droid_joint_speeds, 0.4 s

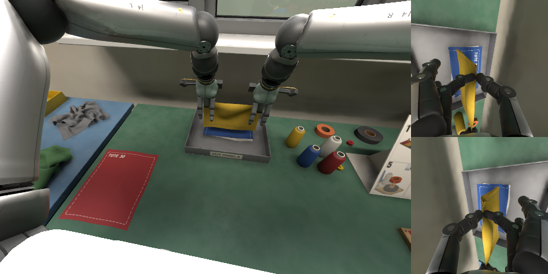R joints 125 21 -120 95 -63 4 -17, 663 -113 1003, 46 -1 -89, -89 0 -46, 0, tips 0 -2 144, 23 77 145, 0 14 144, -23 78 145. L joints 124 17 -119 93 -63 5 -14, 666 87 1002, 46 0 -89, 89 1 46, 0, tips 0 1 144, 23 -78 145, 0 -15 144, -23 -83 143. Torso joints 649. Base. Camera 133 13 1373, 65 11 -75, 16 -99 0

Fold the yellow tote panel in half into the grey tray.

[-0.14, -0.15, -0.13, -0.41, 0.22, -0.07, -0.20, 1.00, 0.000, 0.000, 0.000, 0.000, 0.000, 0.000, 0.000, 0.000, 0.000, 0.000, 0.000, 0.000, -0.14, -0.15, -0.13, -0.41, 0.21, -0.07, -0.20, 1.00, 0.000, -0.003, -0.001, 0.000, 0.000, 0.000, 0.000, 0.000, 0.000, 0.000, 0.000, 0.000, 0.000, 0.000, 0.000, 0.000]
